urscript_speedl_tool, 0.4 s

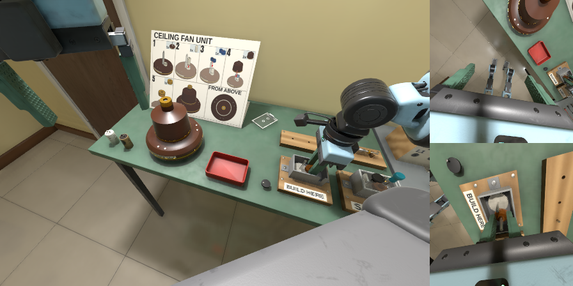R 277 381 247, 1 100 0, 32 0 95, 23. L -162 131 181, 0 100 0, 95 0 30, 110. Base. Camera 441, 0 75 66, 100 0 0

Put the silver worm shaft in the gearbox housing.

speedl(in_tool([-0.005, 0.004, -0.081, 0.00, 0.00, 0.04]), a=5) # right
rq_move(202) # right
speedl(in_tool([0.000, 0.000, 0.000, 0.00, 0.00, 0.00]), a=5) # left
rq_move(0) # left
set_base([0.000, 0.000, 0.000])
